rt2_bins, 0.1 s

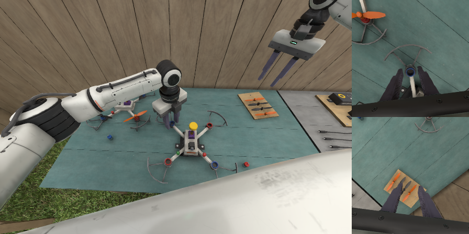R 470 -500 203, 0 0 -100, 91 42 0, 45. L 442 -68 57, 0 -1 -100, 47 -88 1, 42. Base. Camera 142 -17 514, 58 -14 -80, -23 -97 0

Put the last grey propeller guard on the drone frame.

0 128 128 128 128 128 128 166 128 128 128 128 128 128 166 128 128 128
